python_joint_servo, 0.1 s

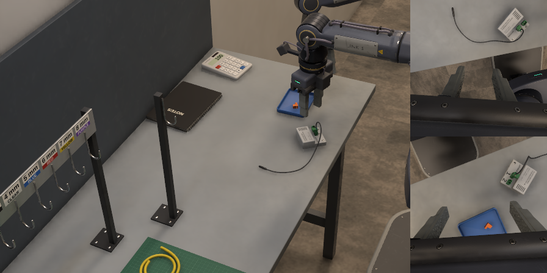R joints -30 47 2 63 -1 89 51, 459 59 132, -28 18 -94, 29 95 9, 100. L joints -1 4 0 88 -20 88 -15, 397 308 210, -1 0 -100, -29 -96 0, 44. Torso joints 378. Camera -78 1647 1273, 40 -67 -63, -88 -47 -6
right.servo_j([-0.526, 0.813, 0.040, 1.104, -0.012, 1.551, 0.888])
right.gripper.move(0.100)
left.servo_j([-0.017, 0.073, 0.002, 1.543, -0.354, 1.540, -0.265])
left.gripper.move(0.044)
torso.move(0.378)

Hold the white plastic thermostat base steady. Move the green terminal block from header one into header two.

right.servo_j([-0.482, 0.891, 0.058, 1.042, 0.091, 1.561, 0.952])
left.servo_j([-0.050, 0.103, 0.034, 1.601, -0.350, 1.476, -0.278])
